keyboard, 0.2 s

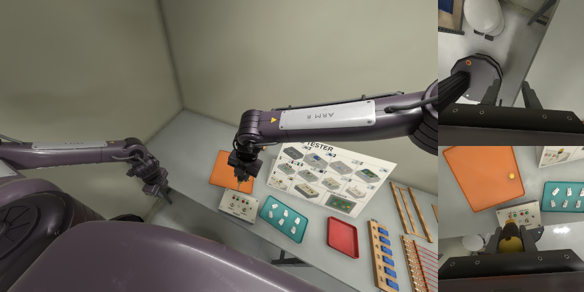R 90 528 278, 0 100 0, 87 0 -50, 33. L -259 652 270, 0 100 0, 23 0 97, 42. Base. Head 20 50. Camera 755, 0 77 64, 100 0 0

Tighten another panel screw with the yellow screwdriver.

R> d15 s6 q24 x32
